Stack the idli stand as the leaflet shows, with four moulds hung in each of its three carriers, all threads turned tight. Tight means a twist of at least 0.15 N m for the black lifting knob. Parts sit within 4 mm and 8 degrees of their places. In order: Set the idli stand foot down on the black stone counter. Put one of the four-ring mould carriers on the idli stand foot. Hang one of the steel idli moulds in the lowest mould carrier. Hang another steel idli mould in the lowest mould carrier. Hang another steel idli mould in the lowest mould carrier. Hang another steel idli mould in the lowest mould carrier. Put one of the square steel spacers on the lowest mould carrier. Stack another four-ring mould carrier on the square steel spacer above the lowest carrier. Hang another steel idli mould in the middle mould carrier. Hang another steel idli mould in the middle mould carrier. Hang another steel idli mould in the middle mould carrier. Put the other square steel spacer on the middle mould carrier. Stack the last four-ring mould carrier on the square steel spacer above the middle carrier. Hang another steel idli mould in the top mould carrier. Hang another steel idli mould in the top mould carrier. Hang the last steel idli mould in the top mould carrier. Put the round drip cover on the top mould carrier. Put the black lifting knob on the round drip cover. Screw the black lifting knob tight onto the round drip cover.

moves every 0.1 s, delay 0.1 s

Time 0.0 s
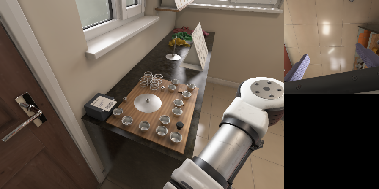C541 R638600249499600500403499523110e567554303 E513541

hold
E492502
E471507
E440514
E406522
E376529
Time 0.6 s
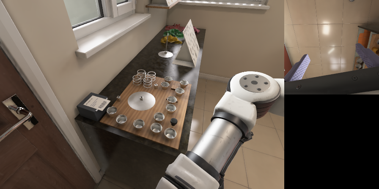C542 R635599262499600500401499514110e560554309 E508542

E354534
E342537
E342537
E353534
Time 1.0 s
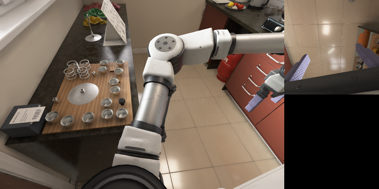C549 R597596329500600499408499460110e508551329 E476549

E374529
E405522
E441514
hold
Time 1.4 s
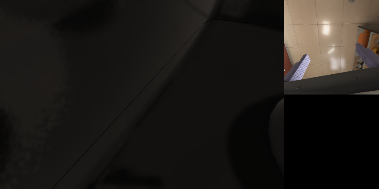C557 R528593367500600499444499417110e453548320 E444557

hold
hold
hold
hold
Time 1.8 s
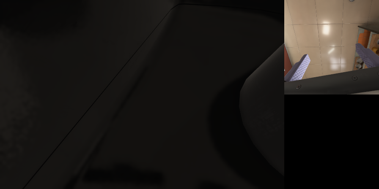C558 R514593369500600499452499412110e444548315 E438558

hold
E501500
E515495
E543486
E578475
E609465
E628459
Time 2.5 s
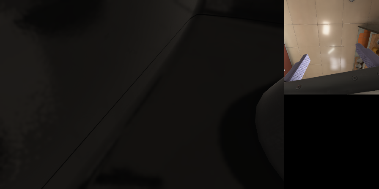C556 R532594366500600499441499419110e455548321 E446556

E630458
E615463
E584473
hold
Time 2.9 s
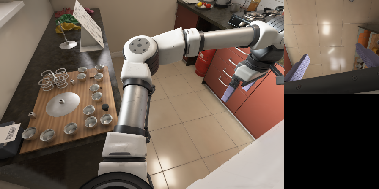C546 R595597330500600499409499459110e506552329 E475546

hold
hold
hold
hold
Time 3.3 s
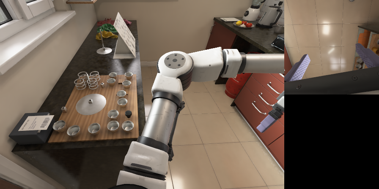C543 R611598312500600499403499474110e523553326 E485543

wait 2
R500498500
R500492500e500492500
R500484500e500483500
R500476500e500477500
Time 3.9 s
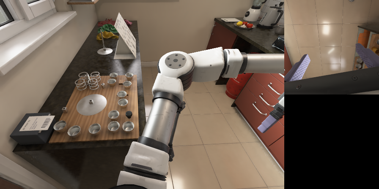C543 R611598312500600499403499475110e523554326 E485543

R500473500e500475499
R500474500e500477499
R500478500e500479500
R500481500e500480501
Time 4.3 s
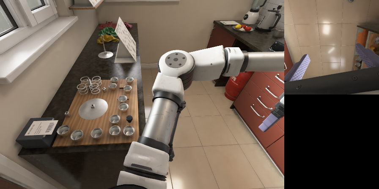C543 R611596312500600499403500475110e523553325 E485543

R500486500e500481501
R500493500
hold
hold
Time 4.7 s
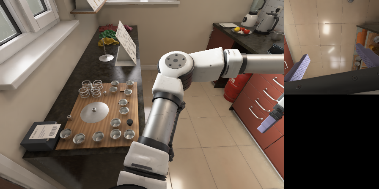C543 R611599312500600499403499475110e523553326 E485543

R500499500
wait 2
B500499501
B500498501
B500496502
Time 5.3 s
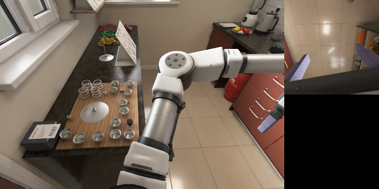C543 R611598312500600499403499475110e523553326 E485543

B501495503
B501493505
B501492506
B501490507
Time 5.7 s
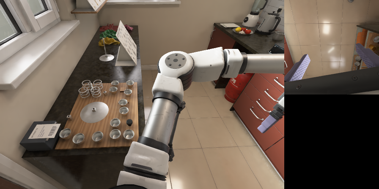C543 R611598312500600499403499475110e523553326 E485543

B502489508
B502487509
B502486510
B502484511
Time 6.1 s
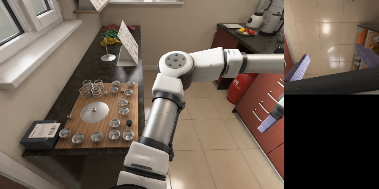C543 R611598312500600499403499475110e523553326 E485543

B502483512
B502482513
B502480514
B503479514
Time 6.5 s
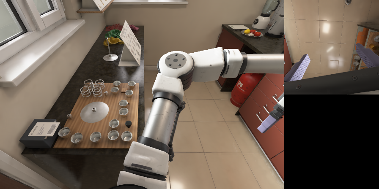C543 R611598312500600499403499475110e523553326 E485543

B503477515
B503476517
B503475518
B504474519
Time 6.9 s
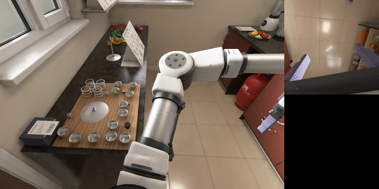C543 R611598312500600499403499475110e523553326 E485543

B504472519
B504470520
B504469521
B504469522
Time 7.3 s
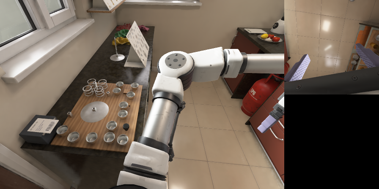C543 R611598312500600499403499475110e523553326 E485543

B504468523
B504466523
B505465524
B505464525
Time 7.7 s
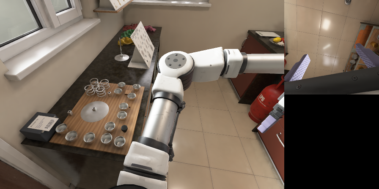C543 R611598312500600499403500475110e523553326 E485543

B505463526
B505462527
B506461527
B506460528
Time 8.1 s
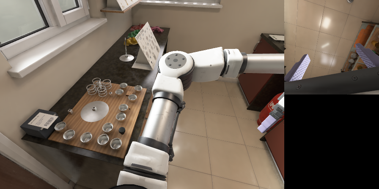C543 R611598312500600499403499475110e523553326 E485543

B506459528
B506458529
B506457530
B506456530
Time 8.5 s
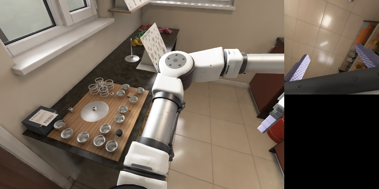C543 R611598312500600499403499475110e523553326 E485543

B506456531
B506456531
B507455532
B507454532
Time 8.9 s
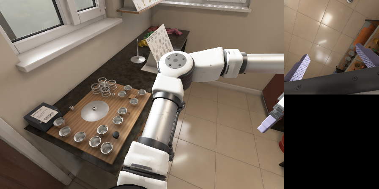C543 R611598312500600499403499475110e523553326 E485543

B507453532
B507453533
B507452533
B507452534
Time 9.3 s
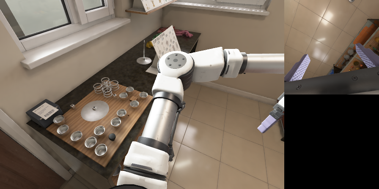C543 R611598312500600499403499475110e523553326 E485543

B507451534
B507451534
B507451534
B507451534
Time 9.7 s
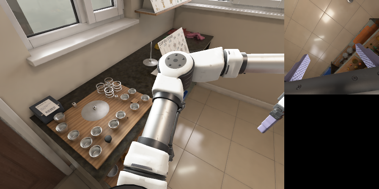C543 R611598312500600499403499475110e523553326 E485543

B507450535
B507450535
B507450535
B508450535
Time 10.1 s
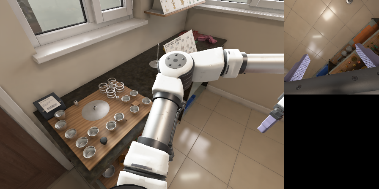C543 R611598312500600499403499475110e523553326 E485543

B508450535
B508450535
B507450535
B507449535
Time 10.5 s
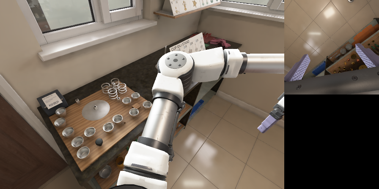C543 R611598312500600499403499475110e523553326 E485543

B507450534
B507450534
B507451534
B507451535
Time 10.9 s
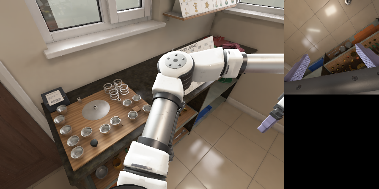C543 R611598312500600499403499475110e523553326 E485543

B507451534
B507451534
B507452533
B507452533
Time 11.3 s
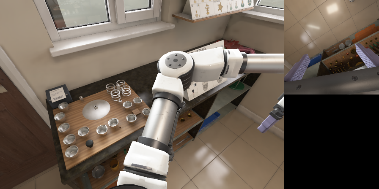C543 R611598312500600499403499475110e523553326 E485543

B507453533
B507453533
B507454532
B507454531
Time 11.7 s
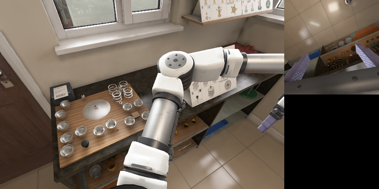C543 R611598312500600499403499475110e523553326 E485543

B506455531
B506456531
B506457531
B506458530
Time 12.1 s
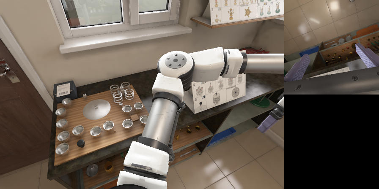C543 R611598312500600499403499475110e523553326 E485543

B506458529
B506459528
B506460527
B505461527
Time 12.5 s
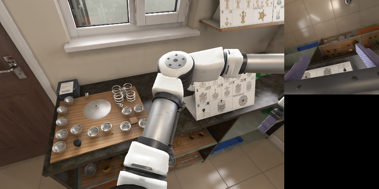C543 R611598312500600499403499475110e523553326 E485543

B505462527
B505463526
B505464525
B505465524
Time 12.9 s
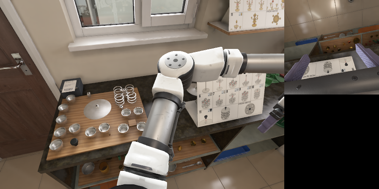C543 R611598312500600499403499475110e523553326 E485543

B505466524
B505467523
B504469522
B504470521
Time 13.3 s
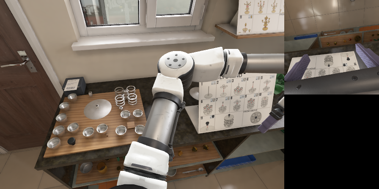C543 R611598312500600499403499475110e523553326 E485543

B504471520
B504472519
B503473518
B503475518
